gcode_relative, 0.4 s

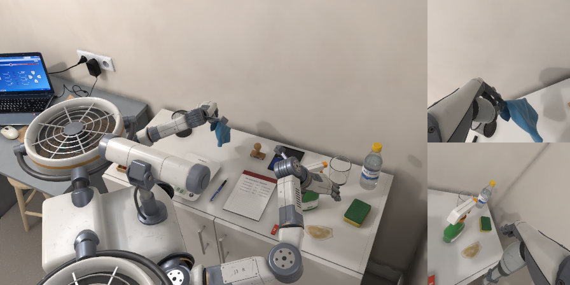R 531 9 232, 0 0 -100, 100 0 0, 96, tips 15 -12 123, 21 106 124, 4 106 125, -13 107 122, -28 104 102. L 352 536 185, 16 27 -95, -49 -81 -32, 0, tips 17 -47 121, 20 -59 126, 3 -48 122, -10 -43 56, -22 -42 51. Camera 95 -703 1303, 14 70 -70, 95 -29 -10

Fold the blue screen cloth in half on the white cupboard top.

T2 G91 G1 X-2.1 Y-1.1 Z-0.1 A0.0 B-0.1 C0.7 S0.0
